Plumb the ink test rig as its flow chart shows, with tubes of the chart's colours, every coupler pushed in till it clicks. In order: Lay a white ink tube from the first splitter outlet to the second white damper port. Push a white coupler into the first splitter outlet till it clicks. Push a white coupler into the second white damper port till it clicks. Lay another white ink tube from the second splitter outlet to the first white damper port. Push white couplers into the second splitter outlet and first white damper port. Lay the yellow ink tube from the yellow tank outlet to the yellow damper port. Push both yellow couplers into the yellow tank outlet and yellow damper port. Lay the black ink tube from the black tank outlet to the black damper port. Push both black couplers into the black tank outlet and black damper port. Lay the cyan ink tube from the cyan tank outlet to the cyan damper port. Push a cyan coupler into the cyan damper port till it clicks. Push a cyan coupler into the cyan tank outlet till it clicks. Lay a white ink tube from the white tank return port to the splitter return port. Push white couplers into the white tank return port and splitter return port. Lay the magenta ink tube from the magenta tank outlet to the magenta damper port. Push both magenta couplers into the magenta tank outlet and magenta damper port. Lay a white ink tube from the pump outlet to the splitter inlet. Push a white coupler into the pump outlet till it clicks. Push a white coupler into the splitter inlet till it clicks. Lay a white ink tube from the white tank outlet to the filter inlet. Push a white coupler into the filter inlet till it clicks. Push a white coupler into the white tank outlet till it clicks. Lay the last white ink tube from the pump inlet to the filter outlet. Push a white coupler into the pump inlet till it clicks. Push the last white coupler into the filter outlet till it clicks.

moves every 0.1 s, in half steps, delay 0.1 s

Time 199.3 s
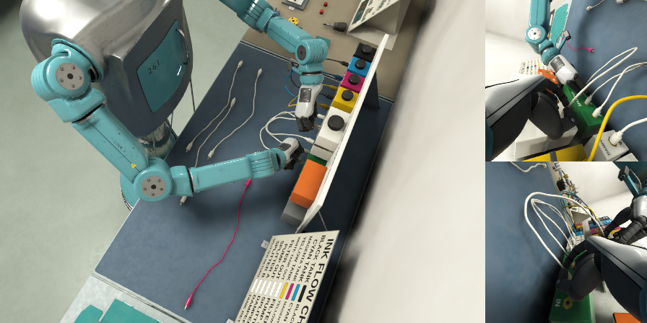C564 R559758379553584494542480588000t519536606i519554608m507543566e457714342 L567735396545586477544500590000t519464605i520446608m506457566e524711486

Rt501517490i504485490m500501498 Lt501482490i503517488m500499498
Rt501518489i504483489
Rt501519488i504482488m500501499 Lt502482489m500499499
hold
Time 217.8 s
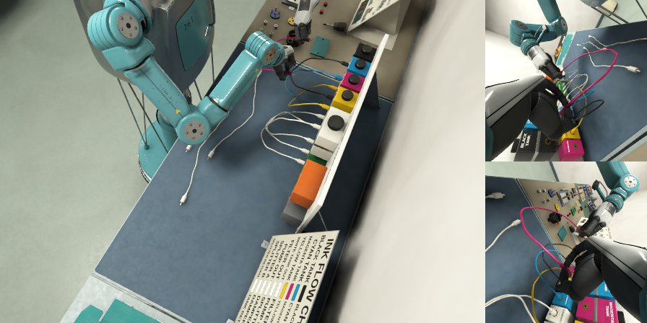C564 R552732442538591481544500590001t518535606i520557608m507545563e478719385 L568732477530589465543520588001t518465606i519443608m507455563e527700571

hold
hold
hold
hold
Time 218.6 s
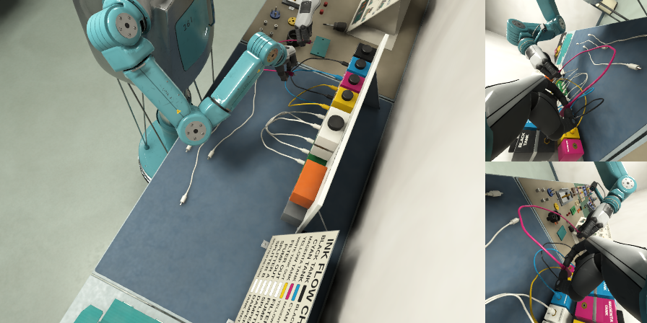C564 R554731440538591481544500590002t519534607i521556607m507545563e479717384 L571735475530589466543520588001t519466606i519443607m507455563e527701569

R579496471500498500500 L560572460t501492497
R579502471t502509496i500490493 L560574460t500490495i502511493
R573514472t502511495i500489492 L562572462500498498500t500486492i503513493
R562526475t502513494i499487491 L564564465t500484491i502514491
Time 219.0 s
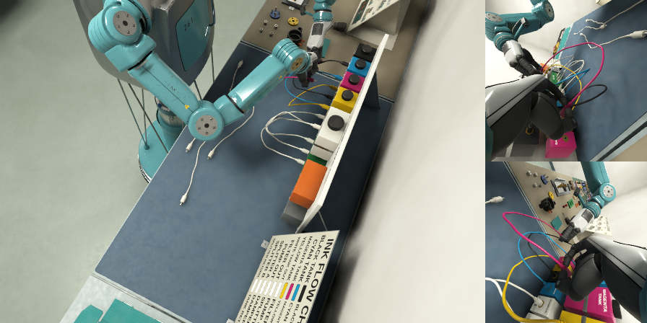C564 R571731435538591481544500590002t519534606i523556607m507545563e487710384 L583750467529589465543520588001t519466606i520444607m507455563e532709555

R552530475t502515493i499485490 L561552468t501482490i503516490
R541522480t502517491i502484489 L554534473t501481489i504518488
R533512482t502518490i503483487 L544518478
R520504491t502516491i503484488 L526506488500500500500t502483490i504517489
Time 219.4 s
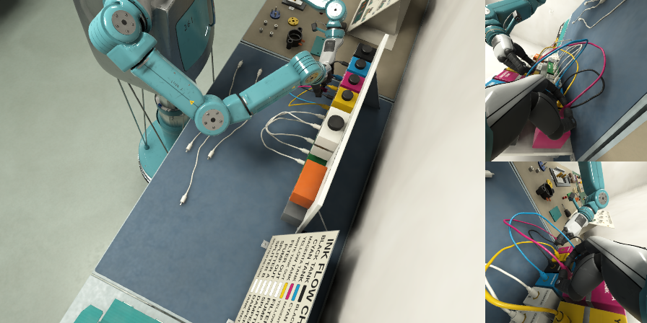C564 R581737430538591482543500590001t520535606i520556607m507545563e491707386 L595759460530589465543520588000t518465606i519444608m507455563e537711539

Rt501512494i502488491m500500499 Lt502486492i503514491
R500500500t500507497i502491494m500500498 L502500500t502484491i504516490
Ri502492495m500500499 Lt502482490i504518489
Lt502481489i504518488
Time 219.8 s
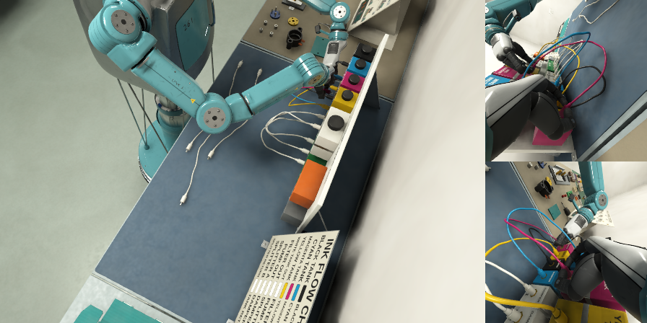C564 R583737429538591482543500590001t521535606i519556607m507545562e493706387 L597760459530589465543520588000t518465606i518444608m507455563e539710535

Rm500500501 Lt501484491i503515490
Lt501488494i502512493m500499499
Lt501491496i502510495
hold
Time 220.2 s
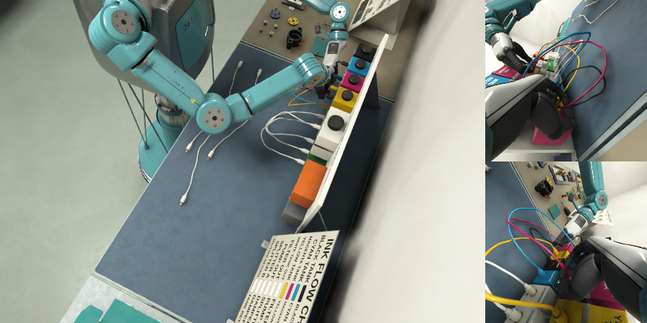C564 R583737429538591482544500590002t520534607i520556607m507545562e493706387 L597760459530589465543520588000t517464606i523444608m507455562e539710535

hold
hold
hold
L500500498
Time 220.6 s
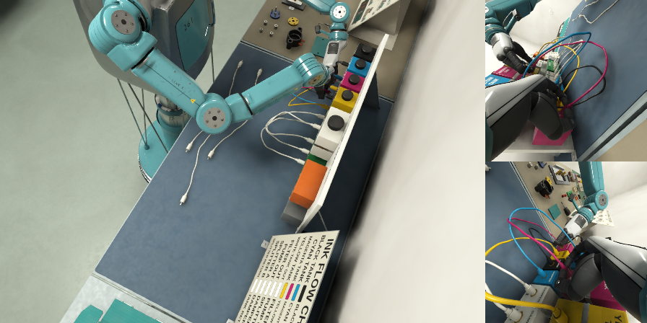C564 R583737429538591482544500590002t520534607i520556607m507545562e493706387 L597760459530589465543520588001t517465606i520444609m507454562e539710535

hold
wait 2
R504498501 L502500500500494502500
R508496501500498500500 L504500501500490502500
R508496501500496500500 L506500503502488502500
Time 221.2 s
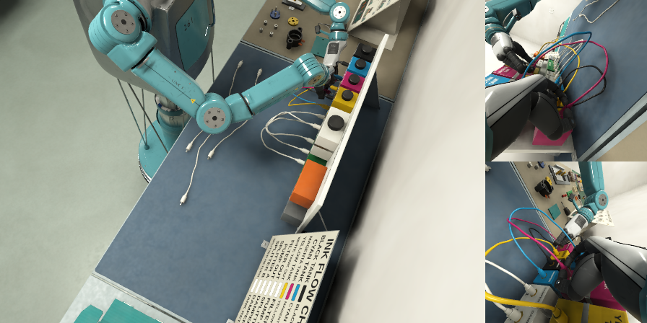C564 R583737429538591481544500590002t520534607i520556607m507545562e493706387 L597760459531589466542520589001t517465606i520444609m507454562e538710535

R508496501 L506500503502490502500
R508496499 L506500501502494502500
R507498497 L506500499t502488494i501512492m500501501
R507500497 L507500497t502486493i501514491
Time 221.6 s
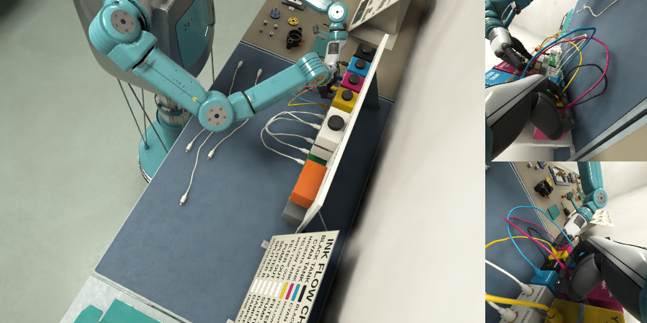C564 R584736429538591482542500591002t520534607i520556607m507545562e494704388 L598760460532589468535520591001t517465606i520444609m507454562e538711536

R507500497t499508497 L507500495t503484492i503516490
R505500497 Lt503483490i504517488
Rt499509496i501491494 Lt503481489i504518487
Rt499511495i501489493 L506500499t503480488i505519486
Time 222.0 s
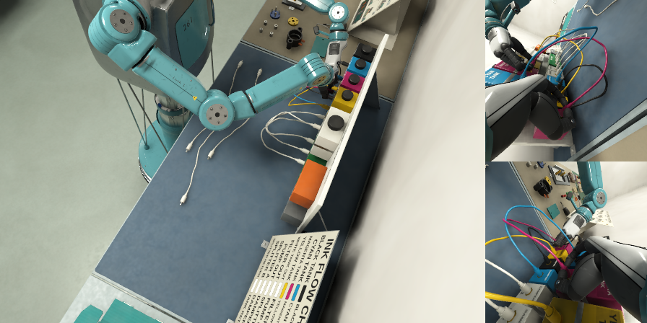C564 R585736429538591482542500591002t520534607i520556607m507545562e495704388 L599760459532589469535520591000t518465606i518444609m507455563e538710535

Rt500513493i502487491 Li504519486
Rt500515492i502486490
R504502499t500517491i502484489
Rt501518490i504483488
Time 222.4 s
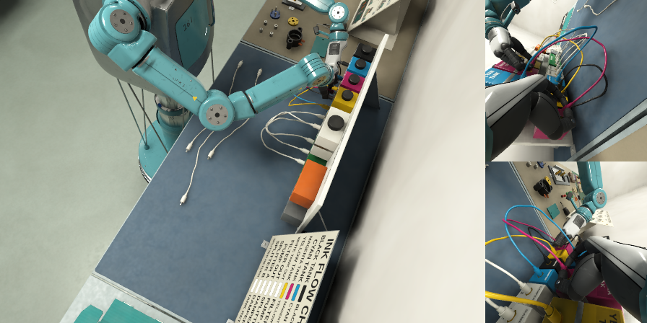C564 R585736429538591482542500591001t520534606i519556607m507545562e495704388 L599760459532589468535520591000t518464606i519444609m507455563e538710535

hold
Rt500518490
L500500500
R503500496 L496500501
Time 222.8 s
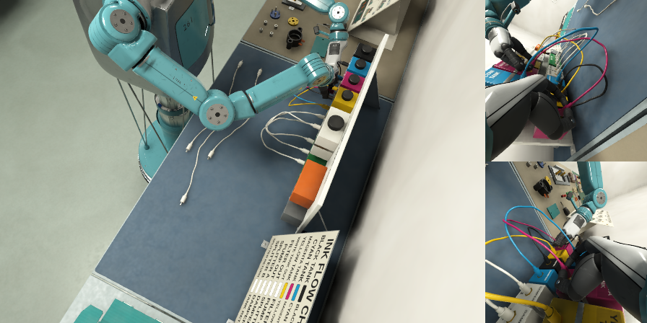C564 R585736429538591482542500591001t520535606i519556607m507545562e495704388 L599760459532589468535520591000t518464606i519444609m507455563e538710535

L496504499
L499504496t502482489i503518487
Lt502486493i503514491m500499499
L500502498t501490495i501511494
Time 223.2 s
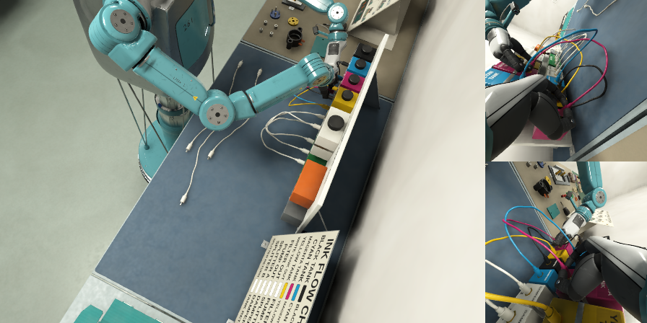C564 R585736429538591482542500591001t520535606i519556607m507545562e495704388 L598760459532589469535520592000t517464606i519444609m507455563e538711536

Li502510494
hold
Lt502490495
hold
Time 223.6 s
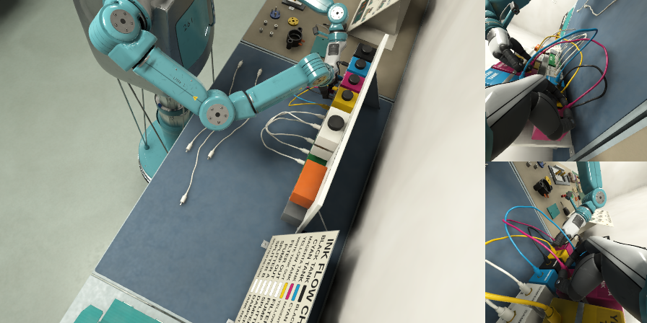C564 R585736429538591482542500591001t520535606i519556607m507545562e495704388 L598760459532589468535520592001t517465606i519443609m507454562e538711536

hold
L498500498
L498502498
L500502498
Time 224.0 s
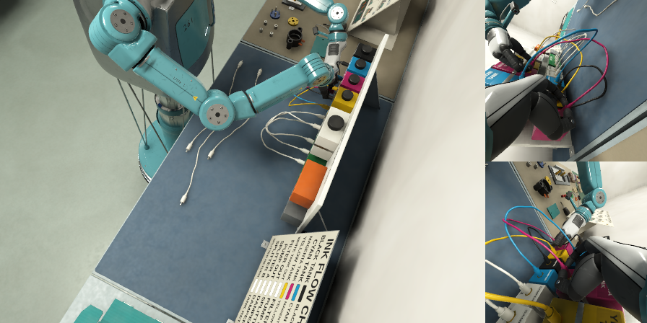C564 R585736429538591482542500591001t520535606i519556607m507545562e495704388 L598760459532589468535520591001t517465606i519443609m507454562e538711536

L504500499
L507500497
L509500495
hold
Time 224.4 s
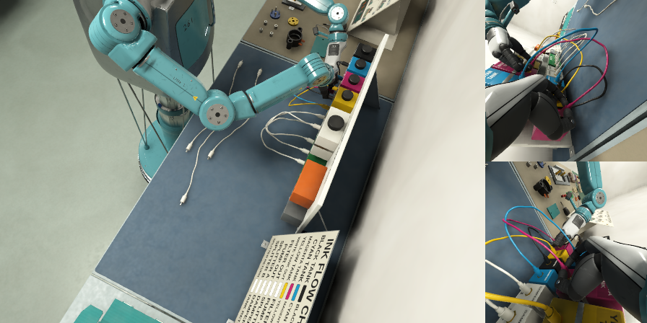C564 R585736429538591482542500591001t520535606i519556607m507545562e495704388 L599761459532589469535520592001t517465606i519443609m507454562e538711535

Lt501489495i502511494m500501501
Lt501487493i502513492
Lt502485492i502515490
Lt502483491i501516489
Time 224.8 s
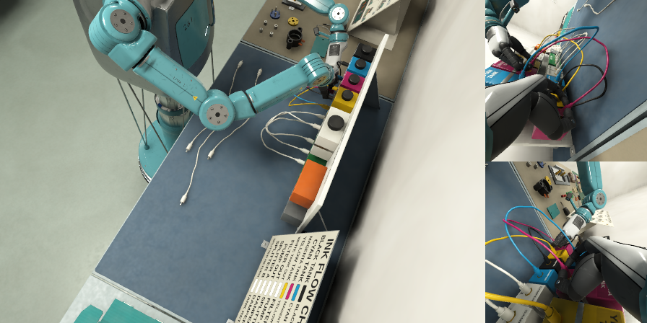C564 R585736429538591482542500591001t520535606i519556607m507545562e495704388 L599761459532589469535520592000t518465606i521444609m507455562e538710534

Lt502482490i502518488
Rt499518490i504482487 Lt503480488i504519486
hold
hold
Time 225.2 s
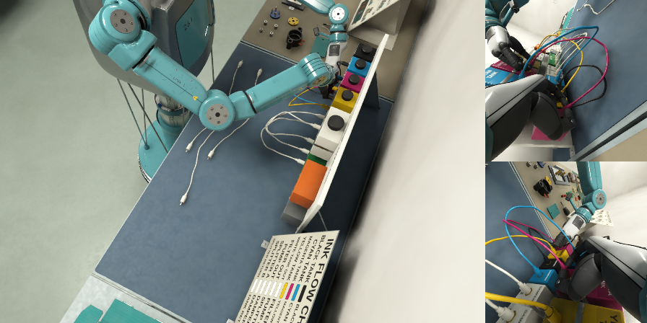C564 R585736429538591482542500591001t520535607i519556607m507545562e495704388 L599761458532589469535520591000t517465606i519444609m507455563e538711534

R505500493 L507496497
R510498487 L513492496
R514496484 L519486495
R519494480 L523482495
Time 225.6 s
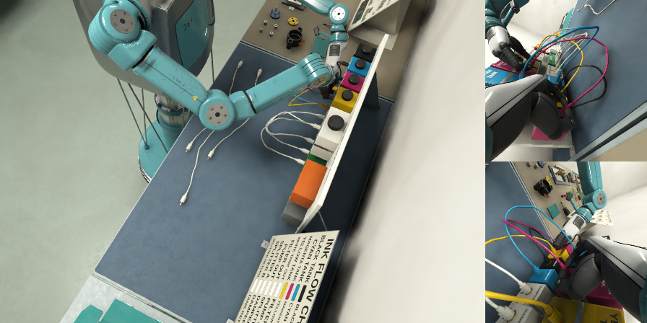C564 R586736428538591482542500591001t520535606i519557607m507545562e495703388 L599761458531590469535520591000t518464606i519444609m507455563e539710534

R519494478 L523484495
Rt500518488i504483488
R510498487 L516488498
R503496494 L510488501
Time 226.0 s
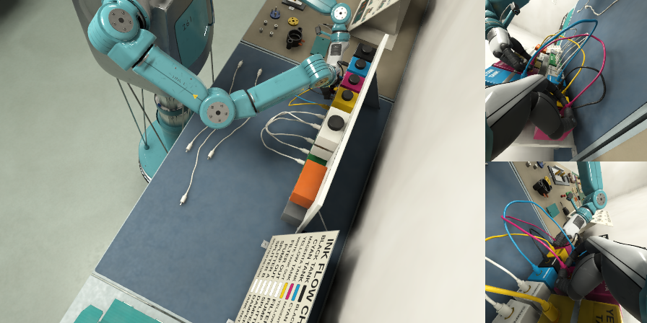C564 R586735427538591483541500591001t521535606i519557608m507545562e496702388 L600760458531590469536519591000t519465606i519444609m507455563e539709532

R501498496 L510490501
R503498496 L510490501
hold
L510490499
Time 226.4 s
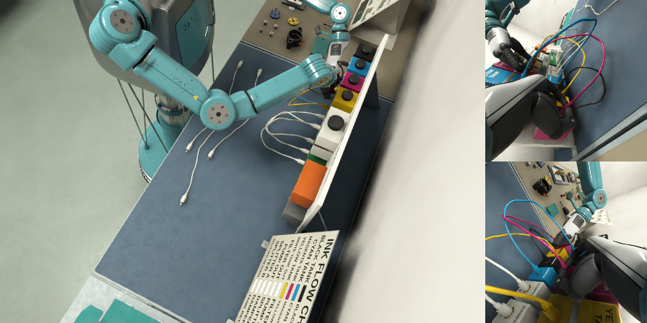C564 R586735427538591482542500591001t521536606i518557608m507545562e495703388 L600759458531590469536519591000t519465606i519444609m507455563e539710534

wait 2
Rt498517490i504482487 L512488500
L516488500
R503498496 L520486499
L524484499
L527484498
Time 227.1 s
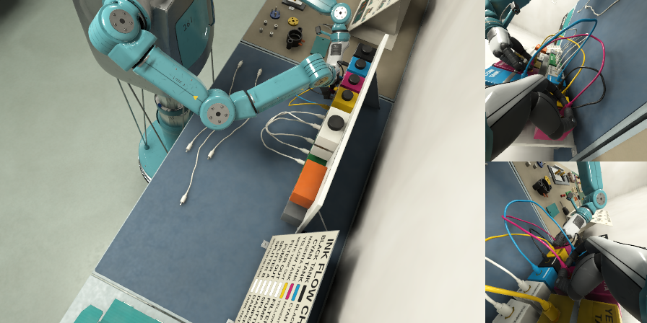C564 R586735427538591482542500591001t521536606i519557608m507545562e495703388 L600759458530590469536519591000t519464606i519443609m507455563e539709533

L527486496
hold
L523486497
L516488502
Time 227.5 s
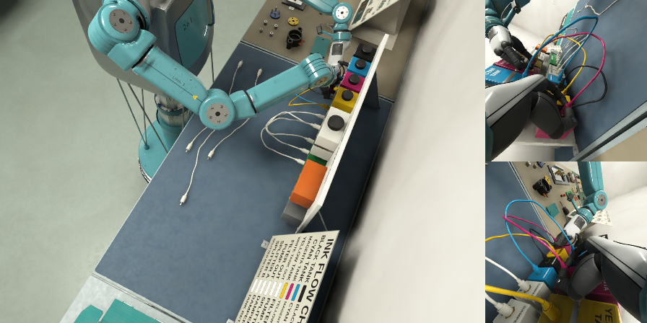C564 R586735427538591482542500591001t521536606i519557608m507545562e495703388 L601759458531590469536519591000t520464606i519443609m507455563e540709532

L507488505
L505488505
hold
L508490501
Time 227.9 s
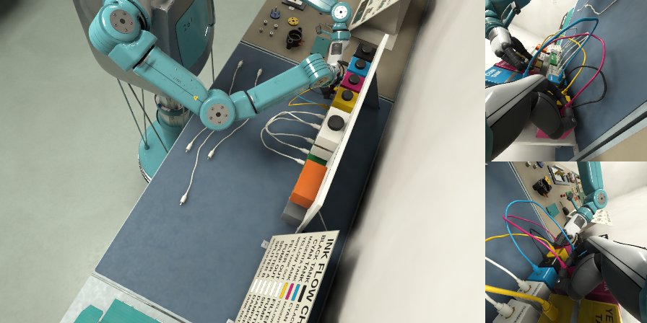C564 R586735427538591482542500591001t521536606i519557608m507545562e495703388 L600759458532590469536519591000t519464606i519443609m507455563e539709534

hold
hold
hold
Rt498514492i503484489 L506496499t501484491i503517489
R502500498t499505497i501493496 L502500498498498498500t500494497i501507496
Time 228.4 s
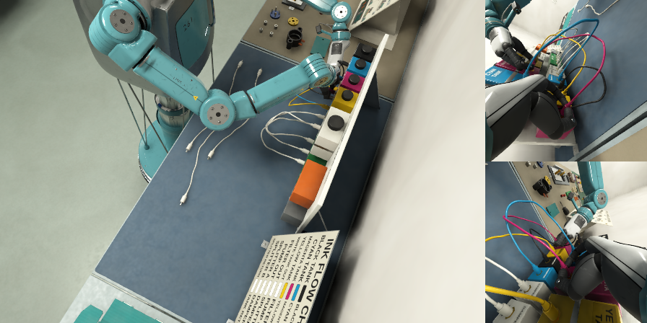C564 R586735427538591482542500591001t521536606i519557608m507545562e495703388 L600759459531590469536519591000t519464606i519443609m507455563e539709534

R496502501497502493500t500499500i500501500 L496500501495502493500t500501500i500499500
R489502507495502489500t500499500 L489500507493506489500t500501500
R482504510496502487500t500498500i500502500 L485502508494508487500t500502500i500498500
R480502511495502489500t501498501i500502500 L482502510494508487500t501502500i500498500
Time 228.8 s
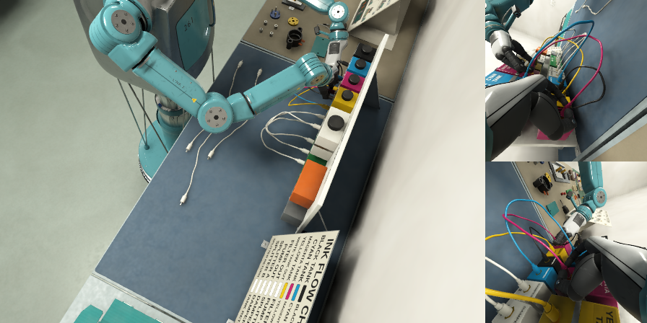C564 R585735428543588480543500590003t520534606i519559609m507545562e493705387 L599759459536587465539520590003t518466606i518441610m507455563e538711536

R487502508497502493500t501496500i500504500 L487502506t500505500i499495499m500500501
R498500502t499498500i499504500m500499504 Lt499503500i499495499m500501505
Rt498499499m500499506 Lt499501500i499497498m500500506
Rt497500500i499501499m500500506 Li500500499m500500506
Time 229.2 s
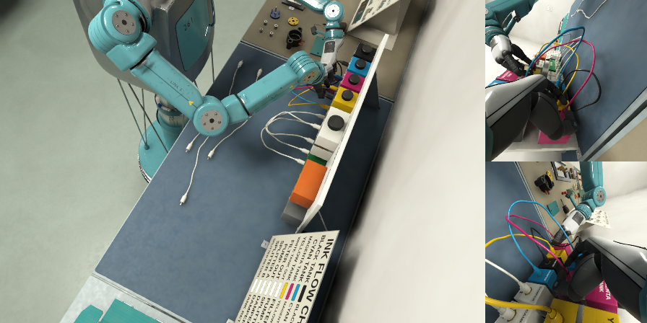C564 R583735429546586478544500590008t520531606i518563609m507545565e491708386 L597759460539584462542520588009t518470606i518436609m507456566e535713539

Rm499500506 Lm500500506
Rm499499505 Lm500501505
Rm500499505 Lm500500502
Lm500500502
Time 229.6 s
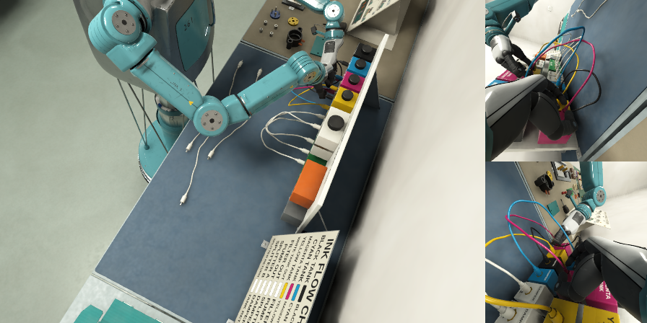C564 R583735429546586478544500590008t518531606i518564608m506544572e491708386 L597759460539584462542520588008t518469606i518437608m507456573e535713539

Rt499503500i500497500m500500502 Lt500498500i501503500
Rt500505500i501495500 Lt500495500i501505500
Li501505500
Rt500503500i501495500 Li500505500
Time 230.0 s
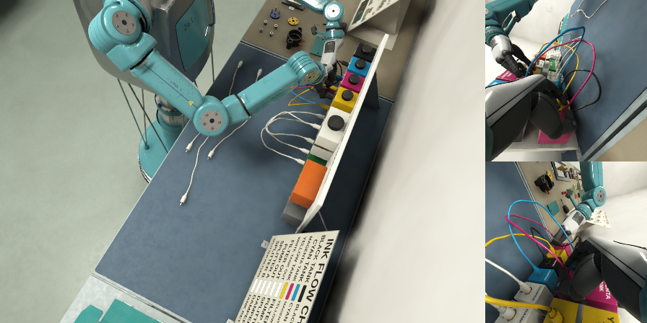C564 R583735429546586478544500590003t518534607i518560608m506543574e491708386 L597759460539584462542520588003t518466606i519440608m507456574e535713539

Rt500497500i500495500 Li500505500
Ri500495500 Lt500499500i500505500
Ri501495500 Lt500500499i501503498
Rt500500499i500499499 Lt501492495i502509494m500500498
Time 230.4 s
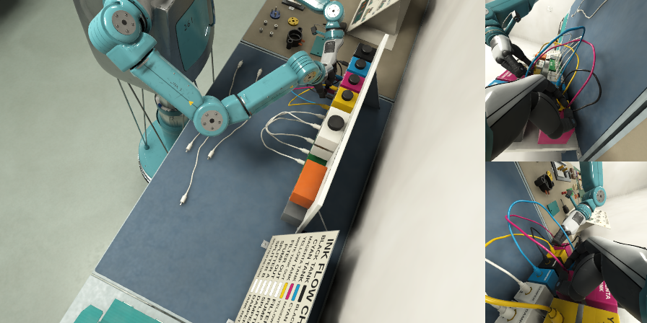C564 R583735429546586478544500590002t518532607i519555608m506543574e491708386 L597759460538584462542520588000t518465607i519445609m507456574e535713539

Rt500508497i501494496m500500498 Lt502485490i503514489m500500497
Rt501515492i502489491m500500497 Lt502483490i503515489m500500497
Rt502519490i503485489m500500497 L500498500t502482490i503517488m500500497
R500496500t502519489i503483488m500500497 L502494500t502484491i503516489m500500497
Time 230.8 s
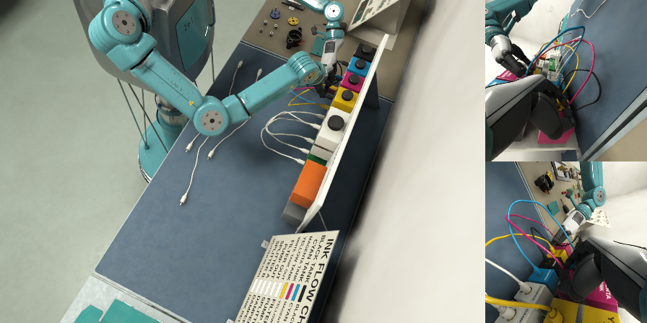C564 R583735429546586478544500590000t518535606i519554607m506543572e491708386 L597759460538584462542520588000t518463605i519446607m507456571e535713539

R500496498t502517490i503484489m500500497 L504492499t501488494i502513493m500500497
R505496495t501513493i502487492m500500497 L508492497t501492496i502510495m500500497
R510500489t500509495i501490495m500500497 L515494496t501490495i502511494m500500497
R514500486498500498500t501511495i502489494m500500497 L517496492t501488494i503513492m500500497
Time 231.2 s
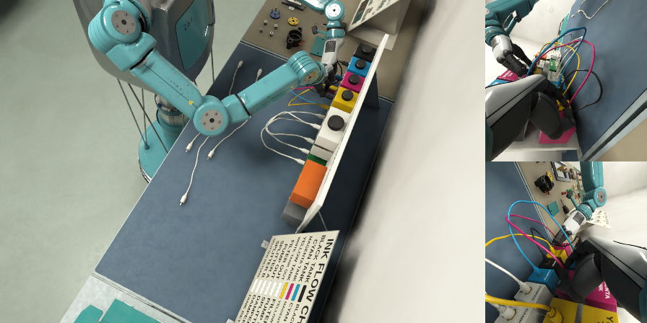C564 R583735429546586478544500590000t518536606i519554608m506543569e491707386 L597758460538584462543520588000t518463605i519446608m507456567e535712538

R516502484t500513493i501487492m500500497 L519498493t501486493i503515491m500500497
R516502486t500515492i501486490m500500497 L521498495t501484491i504516489m500500497
Rt501516491i502484489m500500497 Lt501483490i504517488m500499498
Rt501518490i503483488m500501498 L519496495t501482489i504518487
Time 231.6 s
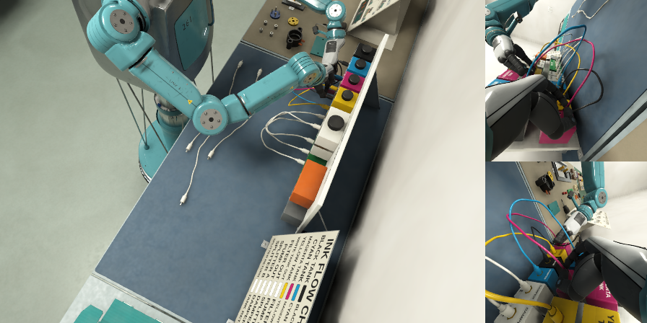C564 R583735429546586478543500590000t519536606i520553608m506544565e491707386 L598758459538585462543520588000t519463605i519446608m507456564e536712537

Rt502519489i504482487
Rm500501499 L519498497
hold
hold
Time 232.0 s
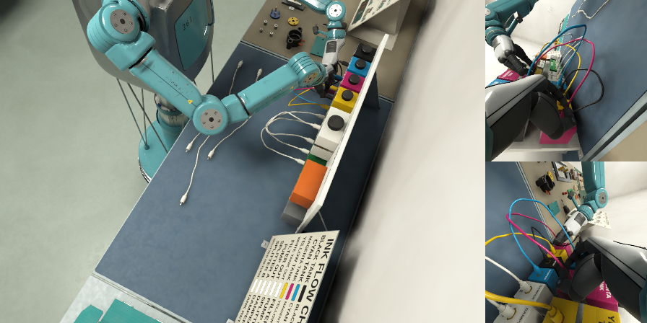C564 R583736429546586478543500590000t518536606i519553608m506545563e491707386 L598758459538584462543520588000t519463605i519446608m507455563e536712537

R521498483 L523498495
R523498481 L529498494
R526498475 L533498493
R528500472 L532498490
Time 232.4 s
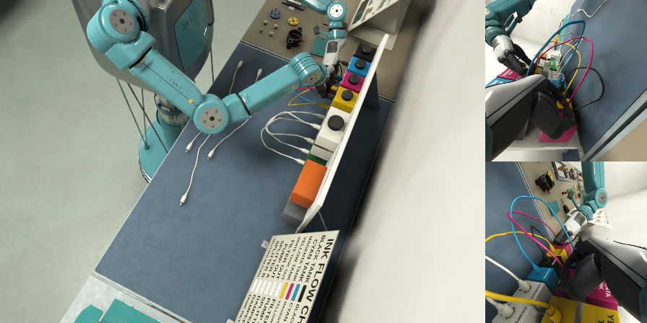C564 R584735428546586478543500590000t518536606i519553608m506545563e492707386 L599759459538585462543520588000t519463605i519446607m507455563e537712536

R531502468 L534496491
R535502465 L538496489
hold
R533502466 L536494491
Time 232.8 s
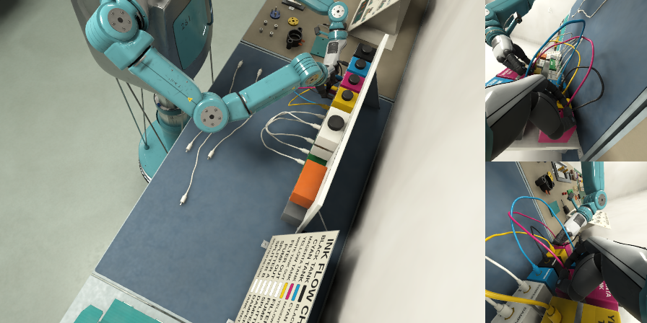C564 R584735428546586479542500591000t519536605i519553607m506545563e492706387 L599759459537585462544520588000t519463604i519446607m507455563e538711534

R521500477 L523494495
R510498485 L512494500e499498522
R510498487 L510494499e502496516
R510498487
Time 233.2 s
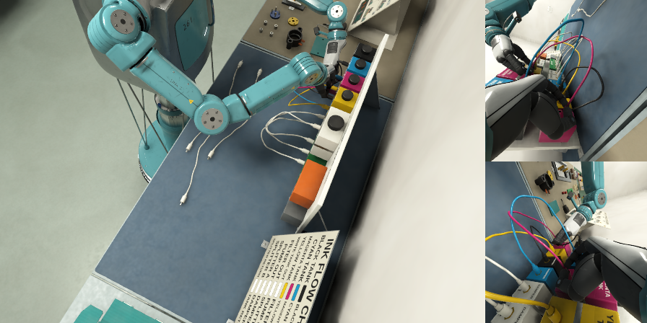C564 R584735428546586478543500590000t519536605i519553607m506545563e492707386 L599759459538584462543520588000t519463605i519446607m507455563e537712536

hold
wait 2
R517500482t502521487i505480485
R521500479
R526502475
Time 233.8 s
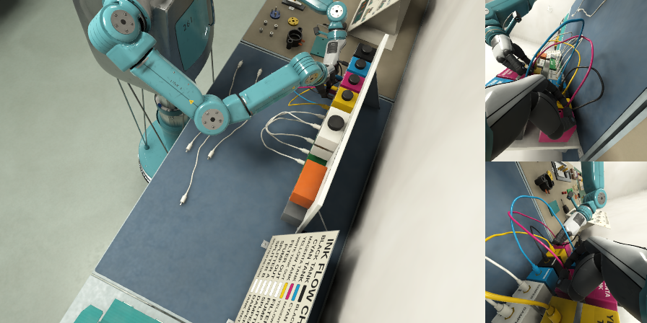C564 R584735428546586478543500590000t518536605i519553608m506545563e492707386 L599759459538584462543520588000t519463605i519446608m507455563e537711537

R529504470
R533504466
R538506461
R540506457
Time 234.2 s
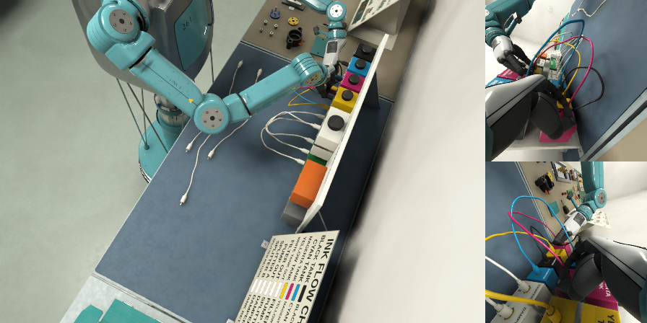C564 R585735428546586479542500591000t519536605i519553607m506545563e492706386 L599758459538584462543520588000t518463605i519446608m507455563e537711536

R545506454
R509506495500500502500 L507506495
hold
L508504497
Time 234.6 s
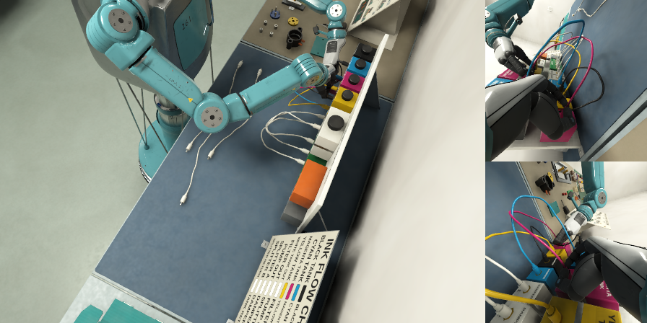C564 R585735428547586479541500591000t519536604i519553606m506545563e492706386 L599759459538584462543520588000t518463605i519446608m507455563e537711536

R511504492500502500500 L508500499500500500500
R511504492 L508500497
L507502497
L503504496
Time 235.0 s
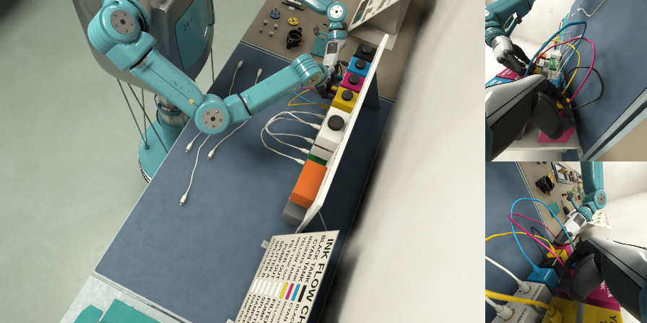C564 R585736429546587480541499591000t519537604i519553607m506545563e492707386 L599759459538584462543520588000t518463605i519447607m507455563e537712536

R509504493 L498506498
R507504495 L494506499
L492506501
hold
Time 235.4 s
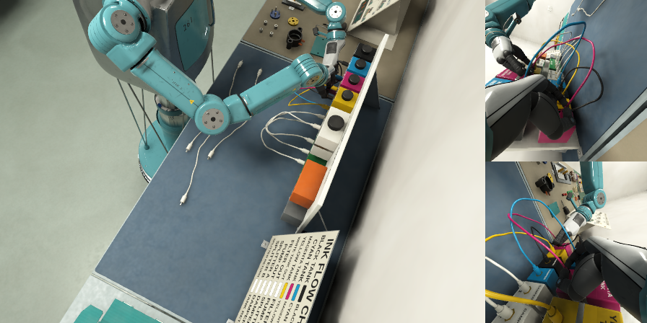C564 R585736429546587480541499591000t519537604i519553607m506545563e492707386 L599759459538584462543520588000t518463605i519447607m507455563e537712537

hold
R505504497 L494504499
R502502498t501515493i503486491m500500502 L492502501t503487493i503513491m500500502
R492496503t500504499i501500498m500500504 L481492505t501498498i500500497m500503504
R477490509500502500500t499494502i499510501m500498508 L470474510t501507502i499490499m499501509
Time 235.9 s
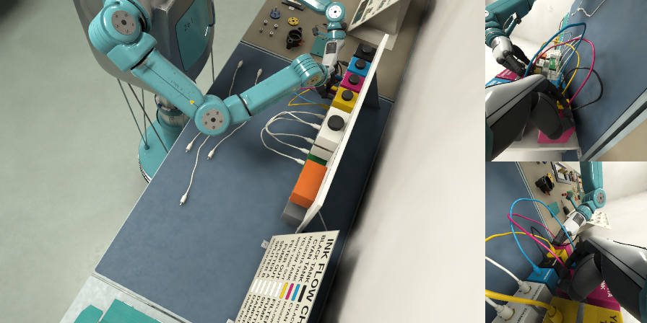C564 R584736428546587480541499591000t519537604i519553607m506545563e492707386 L598759459538584462542520588000t517463605i519446608m507455563e536712538

R453484516502508498500t499492502i498512500m500499506 L459442518t501508501i499488500m500500506
R435480515505516497500t500491502i498511500m500500506 L458412522t500508502m500500504
R443488500509524495500t500496500i499505500m500500505 L456404524t499504500i499496501m500500502
R462498486511530495500t500499500i500501500m500500504 L457406520500498502500t500501500m500500503
